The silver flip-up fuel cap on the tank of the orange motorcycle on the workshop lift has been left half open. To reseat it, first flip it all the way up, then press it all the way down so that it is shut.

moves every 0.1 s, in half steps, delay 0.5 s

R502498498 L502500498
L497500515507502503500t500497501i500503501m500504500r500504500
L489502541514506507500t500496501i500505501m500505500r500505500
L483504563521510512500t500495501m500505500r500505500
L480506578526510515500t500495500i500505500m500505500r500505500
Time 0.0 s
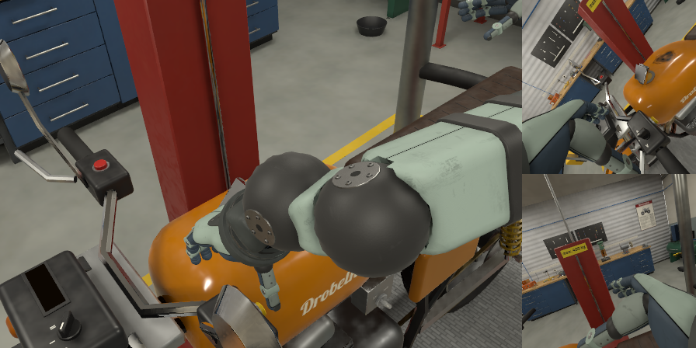C540 R586598456407535491489494599081t513490603i518589604m503590605r489590602e697600438 L489611341501600500565499424081t513510603i518411604m503411605r489410602e564557332

L480508586530510516500t500495500i500505500m500505500r500505500
L481510590530510516500t500495500i500505500m500505500r500505500
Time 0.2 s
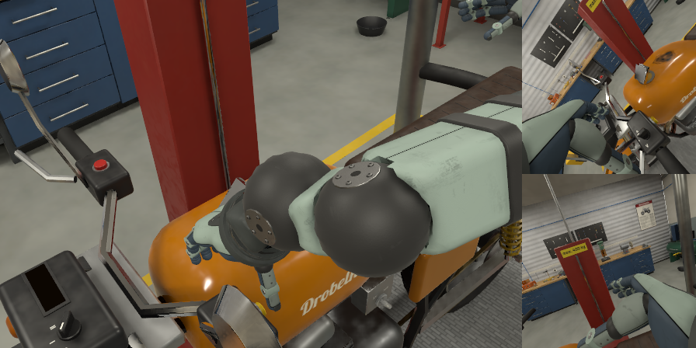C540 R586598456407535491489494599081t513490603i518589604m503590605r489590602e697600438 L489611341501600500565499424081t513510603i518411604m503411605r489410602e564557332

L483514590530510516500t500495500i500505500m500505500r500505500
L485516589531510518500t500495500i500505500m500505500r500505500
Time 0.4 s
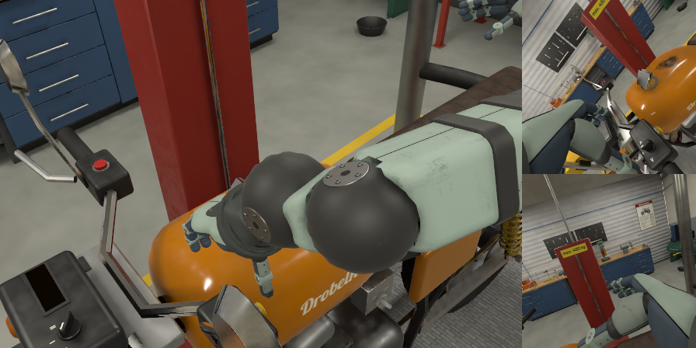C540 R586598456407535491489494599081t513490603i518589604m503590605r489590602e697600438 L488611346499600505564505423081t513508604i518414605m503414605r490413602e564558333

L487518591529508520500t500495500i500505500m500505500r500505500e479524537
L489522592529506520500t500495500i500505500m500505500r500505500
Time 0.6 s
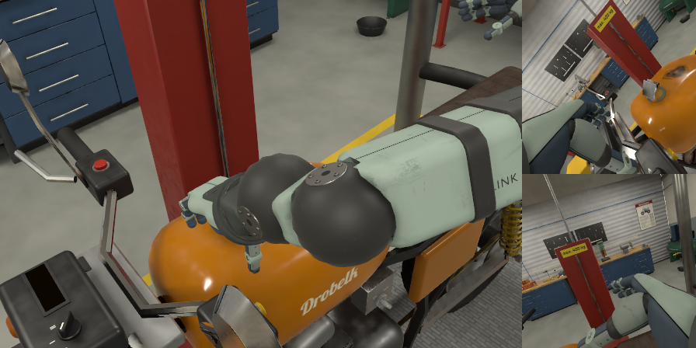C540 R586598456407535491489494599081t513490603i518589604m503590605r489590602e697600438 L485612358492598517559519421074t513504604i518418605m503417605r490417602e563558334

L493524592531504520500t500495500i500505500m500505500r500505500
L497526591531502520500t500495500i500505500m500505500r500505500
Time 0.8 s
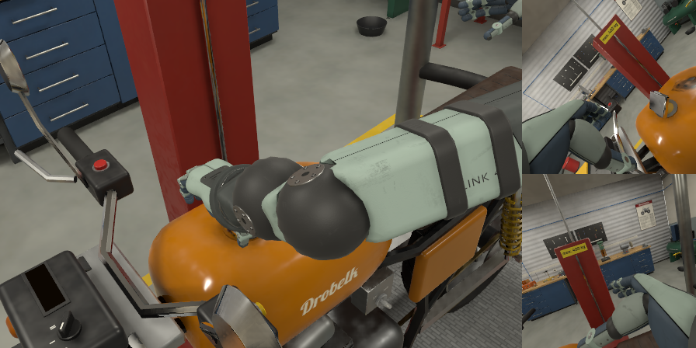C540 R586598457407535491489494599081t513490603i518589604m503590605r489590602e697600438 L483613369488595529554531422067t513501604i518421605m503420605r490420602e561559336

L501528590531500520500t500495500i500505500m500505500r500505500
L507528589531498520500t500495500i500505500m500505500r500505500
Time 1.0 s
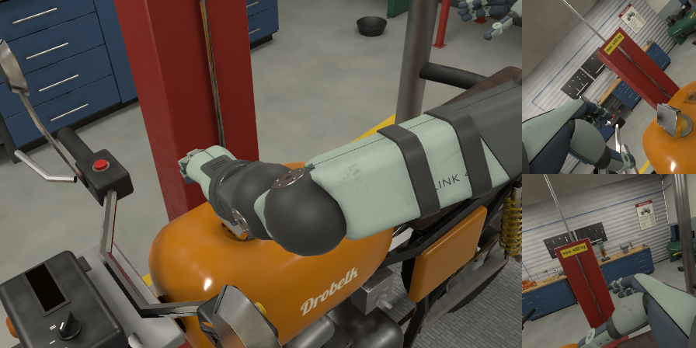C540 R586598456407535491489494599081t513490603i518589604m503590605r489590602e697600438 L481615379483590540549543424061t513498604i518425605m503424605r490423602e559561338

L515528587529498520500t500495500i500505500m500505500r500505500
L525530585529496518500t500496500i500505500m500505500r500505500e493528532
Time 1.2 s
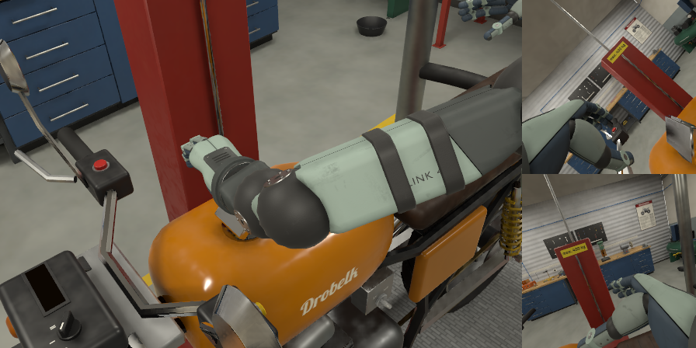C540 R586598457407535491489494599081t513490603i518589604m503590605r489590602e697600438 L479617390477584550544555429055t513495604i518428605m503427605r490427602e557564343

L532530573523492513500t500496500i500505500m500505500r500505500e496518519
L537528555514492507500t500496500i500505500m500505500r500505500e502508510
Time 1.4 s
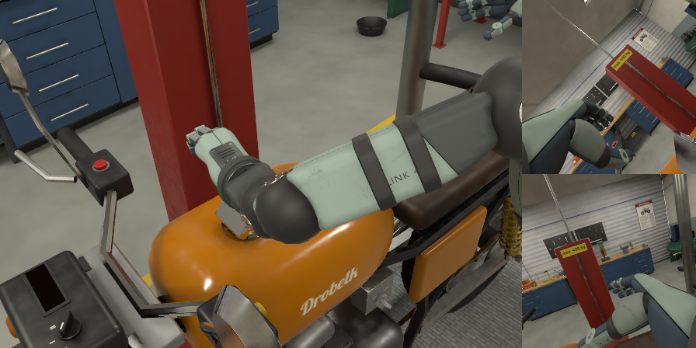C540 R586598457407535491489494599081t513490603i518589604m503590605r489590602e697600438 L479620401471576559539565435049t513492604i518431605m504430605r490430602e555567347

L542530540504492501500t500496500i500505500m500505500r500505500
L544536523495490495500t500496500i500505500m500505500r500505500
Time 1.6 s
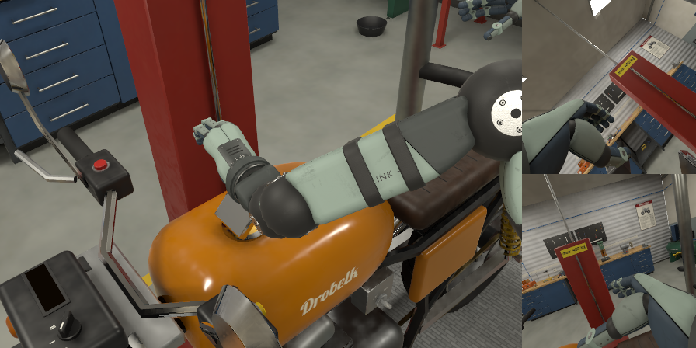C540 R586598456407535491489494599081t513490603i518589604m503590605r489590602e697600438 L479622409467568565536573441045t513490604i517433605m504432605r490432602e553571352

L541542511483488489500t500496500i500505500m500505500r500505500
L539546502476488483500t500496500i500505500m500505500r500505500
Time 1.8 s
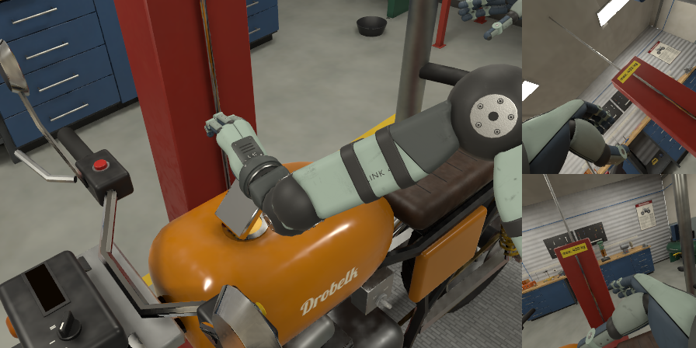C540 R586598457407535491489494599081t513490603i518589604m503590605r489590602e697600438 L483627421461557572531582452038t513487604i517437605m504436605r490436602e553574356

L533548493473488481500t500496500i500506500m500505500r500505500
L528548488471488482500t500495500i500506500m500505500r500505500
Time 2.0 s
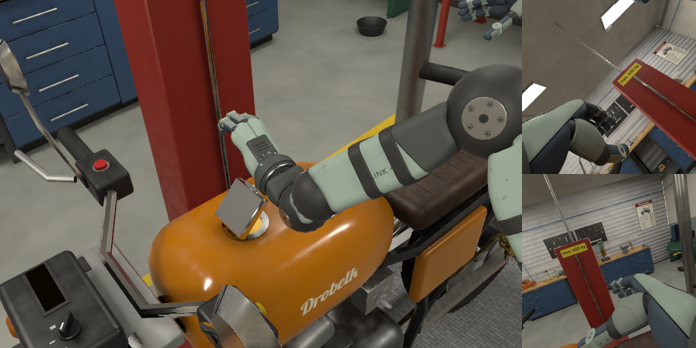C540 R586598457407535491489494599081t513490603i518589604m503590605r489590602e697600438 L487630427458553573530584456032t513484604i517440605m504439605r490439602e553575357

L526548488471488482500t500495500i500506500m500505500r500505500
L524548487471488482500t500495500i500506500m500505500r500505500
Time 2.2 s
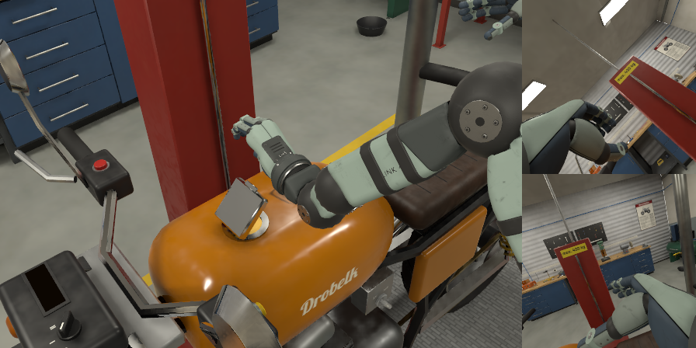C540 R586598457407535491489494599081t513490603i518589604m503590605r489590602e697600438 L491633429456555571533583455028t513483604i517443605m504441605r490441602e554574355

L516536488479490488500t500495500i500506500m500505500r500505500
L507514492491496496500t500495500i500506500m500505500r500505500
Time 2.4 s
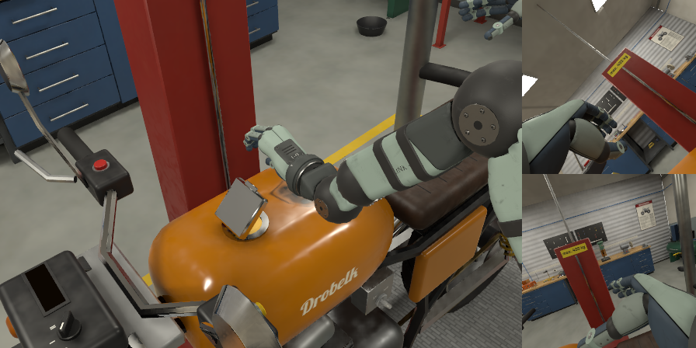C540 R586598457407535491489494599081t513490603i518589604m503590605r489590602e697600438 L496640430458566562542575448021t513480605i517446606m504445605r490445602e553572353

Lt499495500m500505500r500505500
R499498494 L499498496t499495500m500505500r500504500
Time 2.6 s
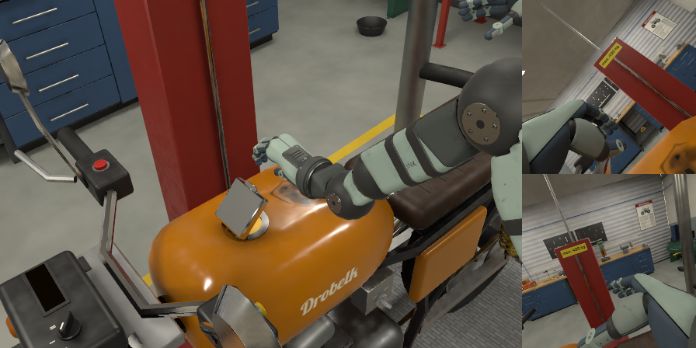C540 R586598457407535491489494599081t513490603i518589604m503590605r489590602e697600438 L499644428459573555547568444017t513478605i517449606m504448605r490448602e554571352

Lt500495500
Lt500494500
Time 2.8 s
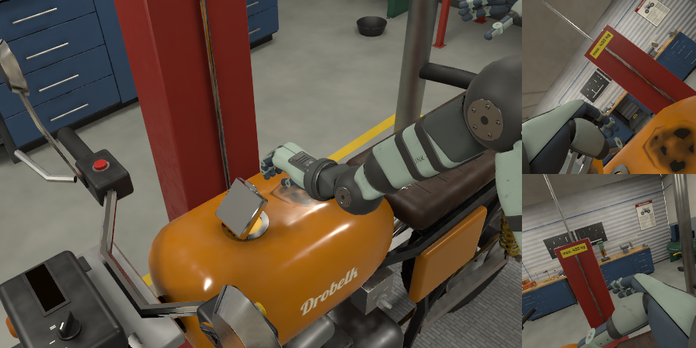C540 R586598457407535491489494599081t513490603i518589604m503590605r489590602e697600438 L502651427463583542556556439009t513474605i517454606m504451605r490451602e556571353

Lt501493498i500502499m500502499
L501496496
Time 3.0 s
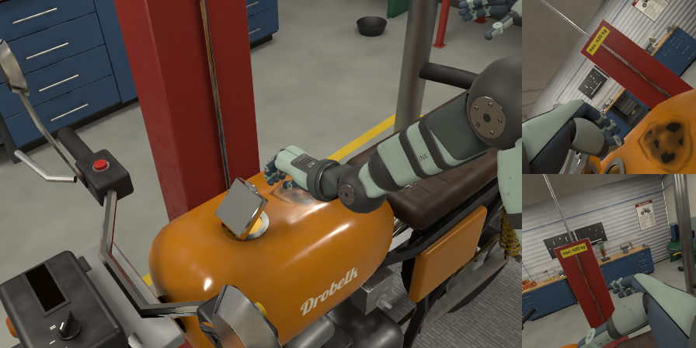C540 R586598457407535491489494599081t513490603i518589604m503590605r489590602e697600438 L503652426463584540557554438003t513471605i518457606m504455606r490454602e557571354

Lt501497499i500501500m500500499
Lt501495499i500501500
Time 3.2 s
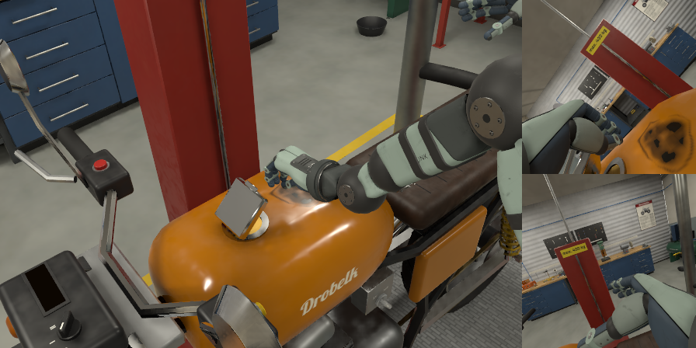C540 R586598456407535491489494599081t513490603i518589604m503590605r489590602e697600438 L502652426463584540557554438000t512469605i517459605m504457606r490457602e557571354

Lm500501500
Lt501495498m500501500
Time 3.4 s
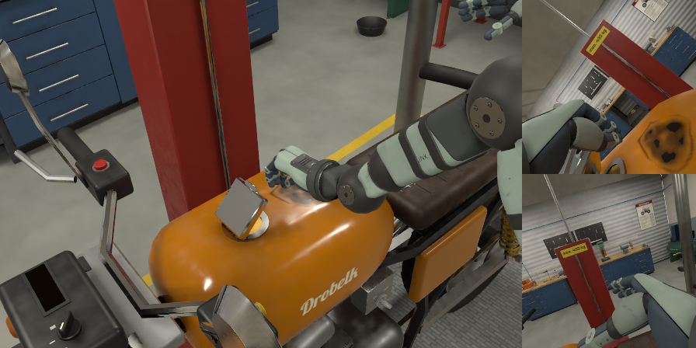C540 R586598457407535491489494599081t513490603i518589604m503590605r489590602e697600438 L503652426463584540557554438000t512467605i517459605m504459606r490458602e557571354

Lm500501500
Lt501497499
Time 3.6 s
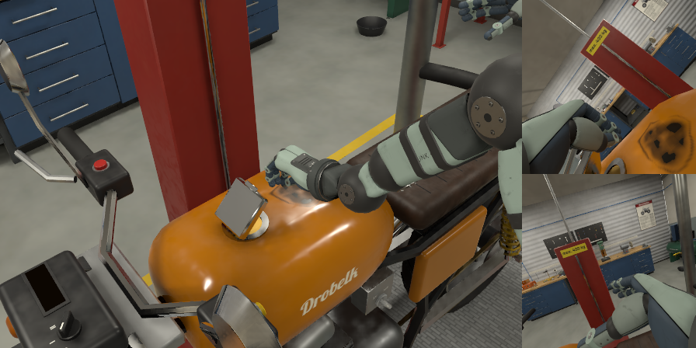C540 R586598457407535491489494599081t513490603i518589604m503590605r489590602e697600438 L503652426463584540556555438000t512467605i518460605m504459605r490458602e557571354

Lt501495499
L497500495
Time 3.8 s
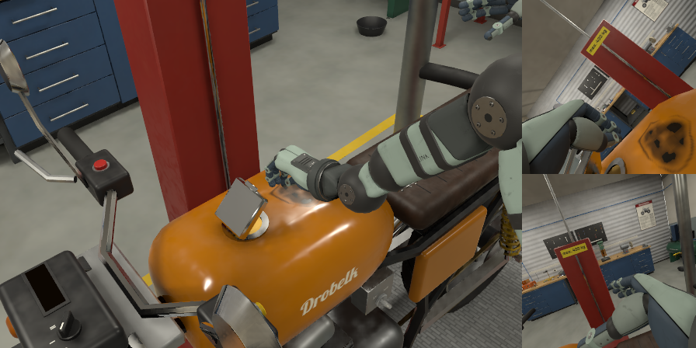C540 R586598457407535491489494599081t513490603i518589604m503590605r489590602e697600438 L503652426463584540556555438000t512466605i518459605m504459605r490458602e557571354

L485502487
L473502479t501497499
L465500473
L463494469
L465484471
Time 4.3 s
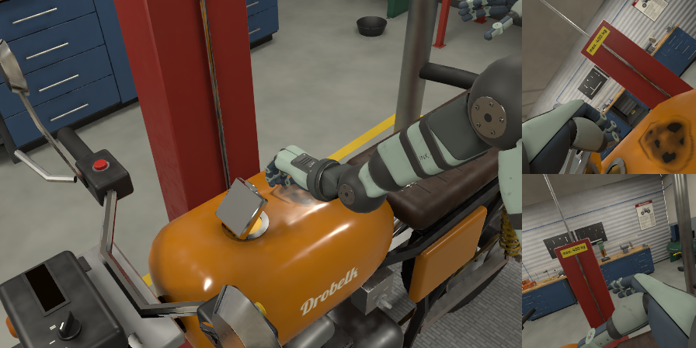C540 R586598457407535491489494599081t513490603i518589604m503590605r489590602e697600438 L503652426463584540556555438000t512466605i518458605m503459605r490458602e557571354

L462480467t501496498
L457484464
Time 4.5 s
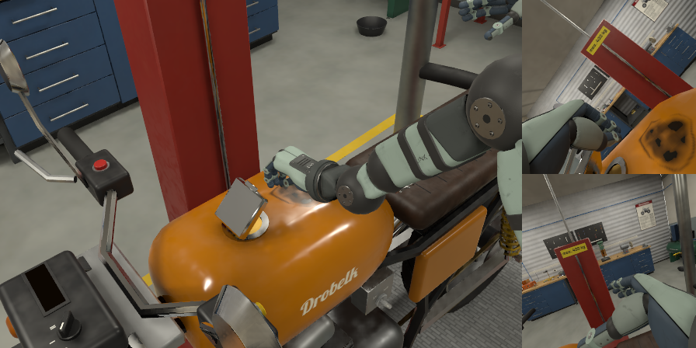C540 R586598457407535491489494599081t513490603i518589604m503590605r489590602e697600438 L501652425463584540556555438000t512466605i518458605m503459605r490458602e556571353

L458484466
L463490469t501495499
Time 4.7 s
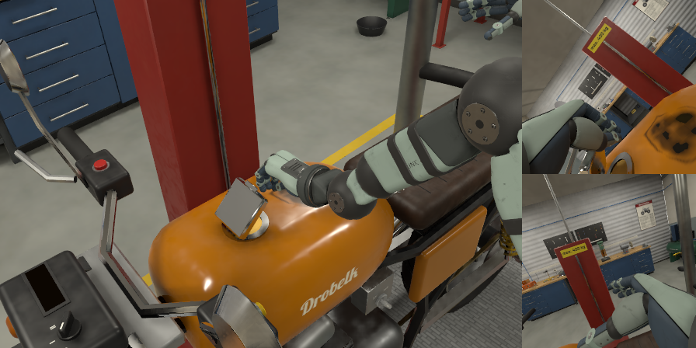C540 R586598457407535491489494599081t513490603i518589604m503590605r489590602e697600438 L498652423463584540556555438000t512466605i518458605m503459605r490458602e553571351

L471488478
L480490482
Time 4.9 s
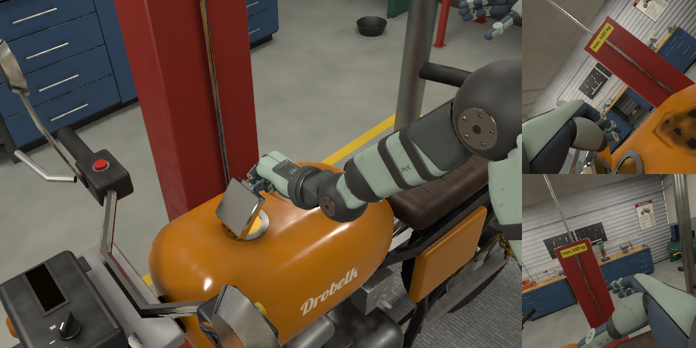C540 R586598457407535491489494599081t513490603i518589604m503590605r489590602e697600438 L495650421463583541556555438000t512466605i518458605m503459605r490458602e552570349

L489492486500500500500
Lt501496499
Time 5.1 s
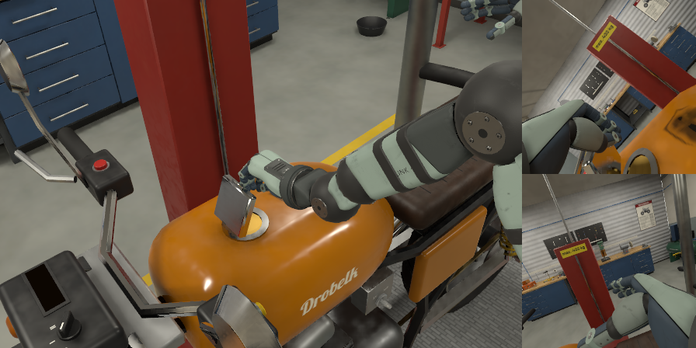C540 R587598457407535491489494599081t513490603i518589604m503590605r489590602e697600438 L491647418463583541556555438000t512466604i518458605m503459605r490457602e550568346

R499498494
hold
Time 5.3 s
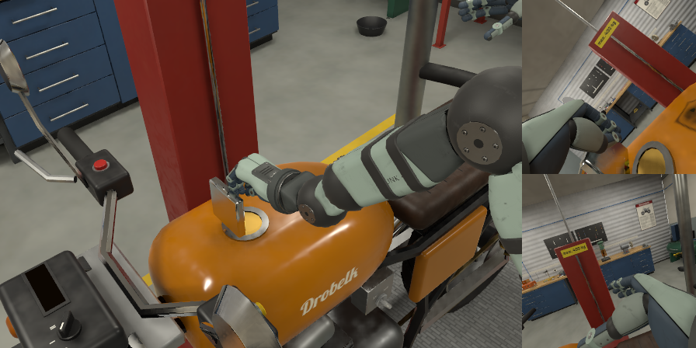C540 R585598456407535491488494599081t513490603i518589604m503590605r489590602e697600438 L486646415463584540557554438000t512466604i518458605m503459605r490458602e548568343

hold
Lt500497498i500502499
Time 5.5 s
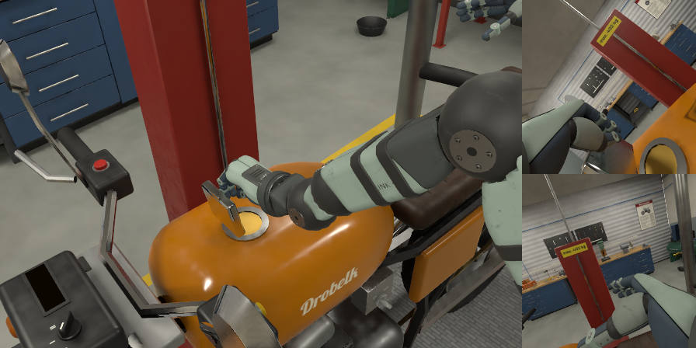C540 R585598456407535491489494599081t513490603i518589604m503590605r489590602e697600438 L484646413464584541556554438000t512466605i518458605m503459605r490458602e547568341

hold
Lt501496498
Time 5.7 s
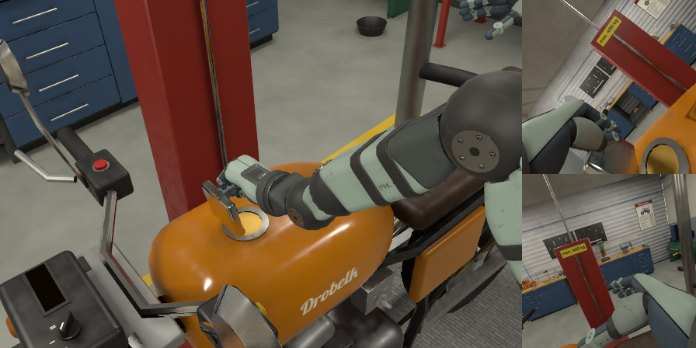C540 R586598457407535491489494599081t513490603i518589604m503590605r489590602e697600438 L484645413464584540556554438000t512466605i518458605m503459605r490458602e546568341

L496498493t501495499i499503499
L499484496
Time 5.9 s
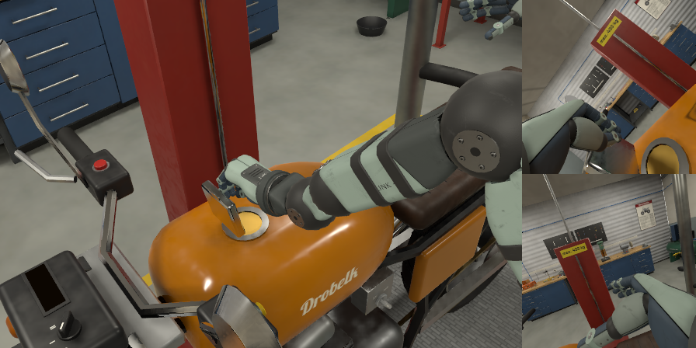C540 R586598457407535491489494599081t513490603i518589604m503590605r489590602e697600438 L484645413464584541556554438000t512466605i518458605m503459605r490459602e546568341

L504468499
L501456496
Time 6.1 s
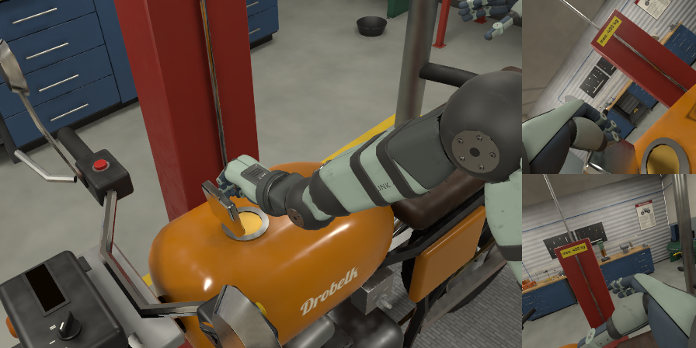C540 R586598457407535491489494599081t513490603i518589604m503590605r489590602e697600438 L484645413464584541556554438000t512466605i518458605m503459605r490459602e546568340

L492452490
L474468477
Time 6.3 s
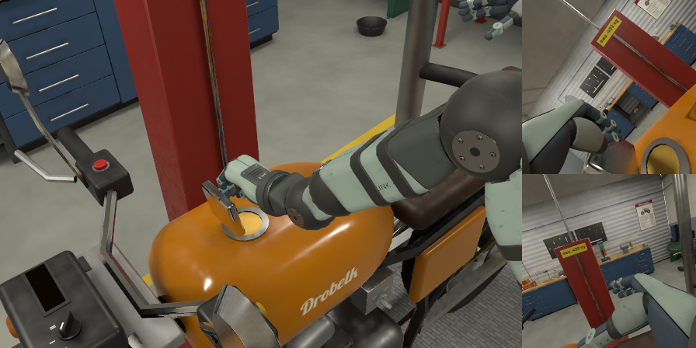C540 R586598457407535491489494599081t513490603i518589604m503590605r489590602e697600438 L484645413464584541556554438000t512466604i518458605m503459605r490459602e546568340

L460488468
L453498461t501496499i500503499
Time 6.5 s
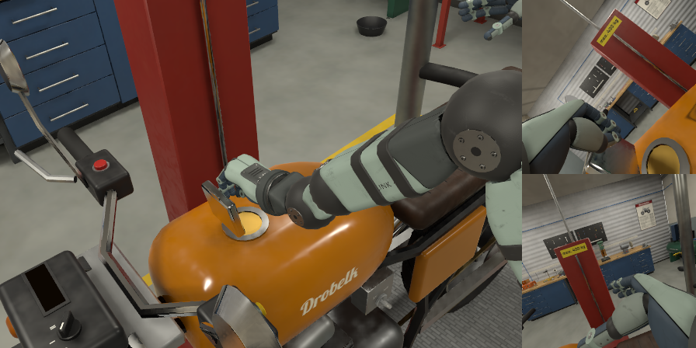C540 R586598457407535491489494599081t513490603i518589604m503590605r489590602e697600438 L484644413464584540557554438000t512466604i518458605m503459605r490459602e547567340

L452502459
L460514466
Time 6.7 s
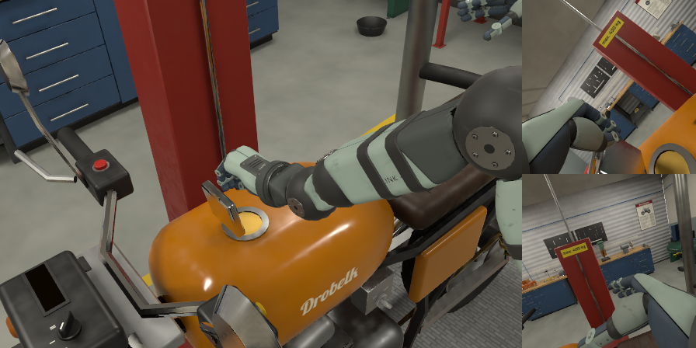C540 R585598456407535491488494599081t513490603i518589604m503590605r489590602e697600438 L484641413463584540557554438000t512465604i518458605m503459605r490458602e549565338

L469530472
L484542485
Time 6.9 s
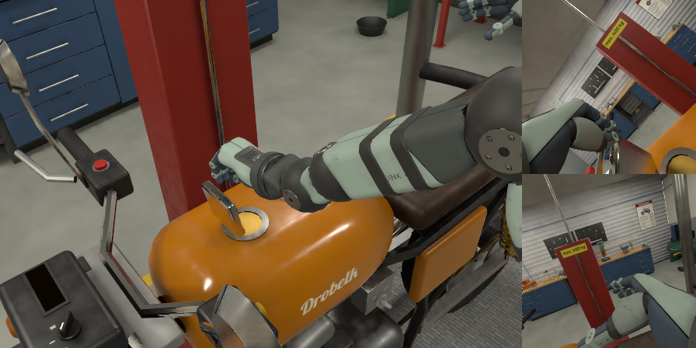C540 R586598456407535491489494599081t513490603i518589604m503590605r489590602e697600438 L481635411463584540557554438000t512465604i518458605m503459605r490458602e549564335

L499550496
L519536512
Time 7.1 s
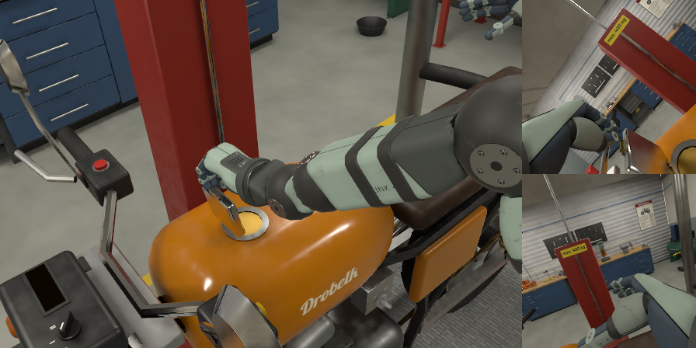C540 R586598457407535491489494599081t513490603i518589604m503590605r489590602e697600438 L476635407464584540557554438000t512465604i518458605m503459605r490458602e546565333

L537514527
L548502532
